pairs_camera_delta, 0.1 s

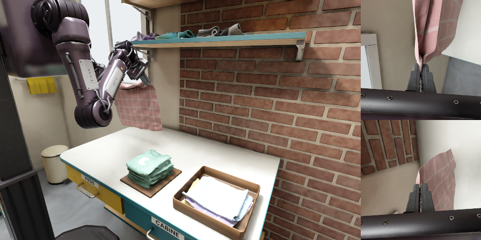R -176 -198 970, 35 56 75, -43 81 -40, 2. L -453 -223 1154, 35 56 76, -43 81 -40, 3. Base. Camera 530, 1 -95 -32

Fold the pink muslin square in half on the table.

R: position x=+1 y=+0 z=+3 rotation rx=+0.0 ry=+0.0 rz=-0.1 grip=-2 | L: position x=+0 y=+0 z=+3 rotation rx=+0.0 ry=-0.1 rz=-0.1 grip=-3 | base forward=+0 left=-1 turn_left=+0.0
